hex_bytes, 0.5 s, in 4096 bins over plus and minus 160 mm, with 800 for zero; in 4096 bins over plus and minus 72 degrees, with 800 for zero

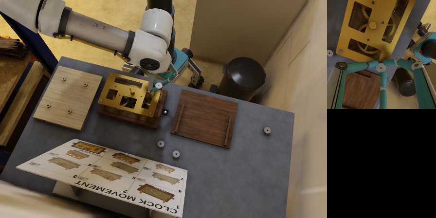R -20 785 412, 0 100 0, 40 0 92, 16, tips 0 -15 198, 12 3 198, -11 12 199. Base. Camera 872, 0 93 38, 100 0 0

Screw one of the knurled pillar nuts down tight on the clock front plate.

7FD7FC7FF800800800E467F36D98679C97D789F6EE9D78D0800800800
